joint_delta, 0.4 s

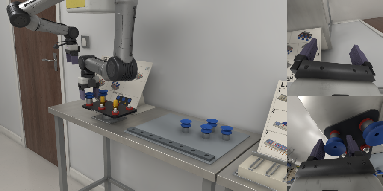R joints -3 5 -95 97 -4 -93 -2, -10 93 104, 1 0 -100, 99 11 1, 61. L joints -66 18 39 130 44 -76 -16, 24 475 231, 0 0 -100, 0 100 0, 94. Torso joints 675. Base. Camera -478 -1253 489, 49 83 -26, 86 -50 1

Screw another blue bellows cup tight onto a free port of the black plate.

R633471355500629508123500 B500500500
